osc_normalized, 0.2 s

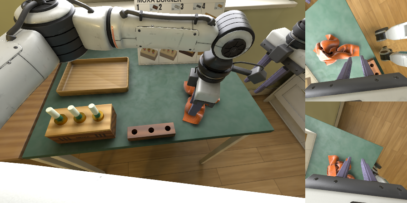R 498 -314 930, 6 3 -100, -89 -44 -7, 40. L 401 -104 899, 8 -1 -100, -98 16 -8, 34. Base. Head 6 55. Camera 142 8 1282, 57 6 -82, 11 -99 0

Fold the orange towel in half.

[0.000, 0.000, 0.000, 0.000, 0.000, 0.000, 0.38, 0.005, 0.016, -0.207, 0.003, 0.001, 0.010, 0.46, 0.000, 0.000, 0.000, 0.000, 0.000]
